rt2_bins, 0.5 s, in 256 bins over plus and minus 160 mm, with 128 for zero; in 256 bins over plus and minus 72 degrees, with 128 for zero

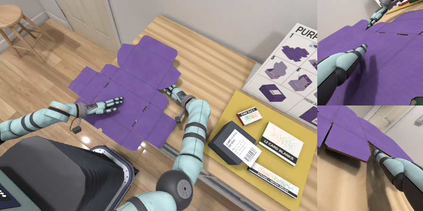R 632 -180 777, 14 27 -95, 45 84 30, 23, tips 46 88 62, 22 117 86, 4 129 86. L 390 9 776, 12 -37 -92, -95 22 -21, 27, tips 46 -87 63, 22 -121 81, 7 -133 80. Base. Camera 328 -293 1440, 32 20 -93, 56 -83 1

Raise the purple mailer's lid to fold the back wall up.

0 128 128 128 128 128 128 181 128 128 128 128 130 126 128 128 128 126 129 117 128 128 128 205 128 128 128 128 128 128 128 132 131 128 128 128
